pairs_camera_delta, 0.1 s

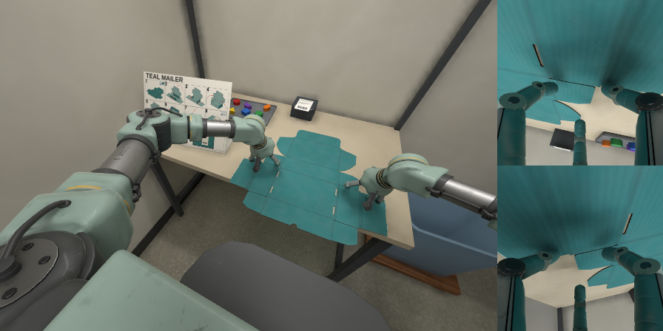R 411 76 695, 8 25 97, -48 -84 26, 68, tips 0 -41 147, 37 21 147, -37 21 147. L 83 -34 800, 31 33 89, -91 37 19, 69, tips 0 42 147, 37 -22 147, -37 -22 147. Base. Camera 593, 0 -69 -73

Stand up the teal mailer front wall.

R: position x=-3 y=+7 z=+1 rotation rx=-0.1 ry=-0.4 rz=+0.5 grip=+7 thumb thumb_x=+0 thumb_y=-10 thumb_z=+1 index index_x=+0 index_y=+0 index_z=+0 middle middle_x=+0 middle_y=+0 middle_z=+0 | L: position x=-2 y=+7 z=+1 rotation rx=-0.6 ry=+0.2 rz=-0.5 grip=+6 thumb thumb_x=+0 thumb_y=+10 thumb_z=+1 index index_x=+0 index_y=+0 index_z=+0 middle middle_x=+0 middle_y=+0 middle_z=+0 | base forward=+0 left=+0 turn_left=+0.0
